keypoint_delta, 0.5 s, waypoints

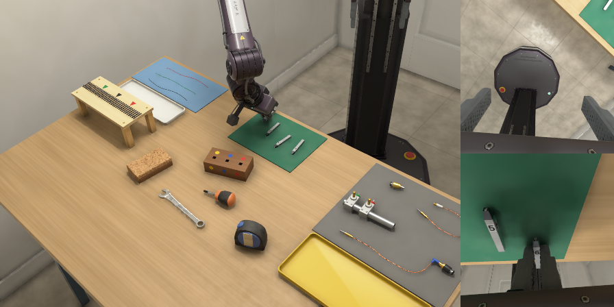R 30 932 1132, 30 86 40, -80 -1 61, 7. L 324 665 1151, 0 100 0, -99 0 16, 110. Camera 1755, -6 69 72, 100 8 0

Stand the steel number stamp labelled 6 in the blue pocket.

R500475500494499505505500497 L501499500
